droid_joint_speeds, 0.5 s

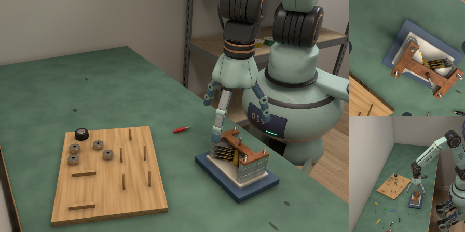R joints -14 9 115 -4 49 -63, 377 96 130, -4 -1 -100, 18 98 -2, 142, tips 0 -82 147, 71 41 147, -71 41 147. Torso joints 223. Base. Camera 890 457 497, -59 -62 -52, -74 67 3

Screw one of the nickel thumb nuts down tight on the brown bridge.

[0.27, 0.18, -0.32, 0.04, 0.08, -0.93, 0.24, 0.000, 0.025, -0.002, -0.032, -0.020, -0.001, 0.032, -0.018, -0.001, 0.000, 0.000, 0.000, 0.000]
